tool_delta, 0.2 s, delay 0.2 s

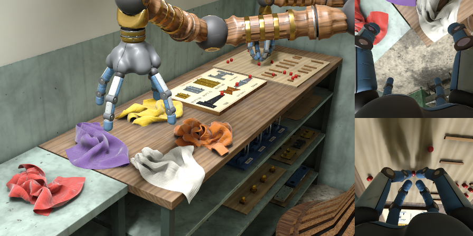R 425 692 2195, 0 100 0, 24 0 -97, 21, tips 0 -20 179, 21 0 179, 0 20 179, -20 0 178. L -98 486 1081, 0 100 0, 49 0 87, 195, tips 0 110 179, 110 0 179, 0 -110 179, -110 0 179. Base. Camera 746, 1 43 90, 100 -2 0

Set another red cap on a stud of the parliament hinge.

R499499519500500500501i500500500r500500500 L500500500 B500500500
